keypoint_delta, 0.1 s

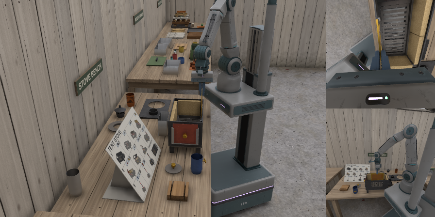R 199 658 1563, 3 100 0, -99 3 14, 3. Base. Camera 1625, -1 43 90, 100 2 0

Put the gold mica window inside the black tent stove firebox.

R502505500495499500504499499 B500500500
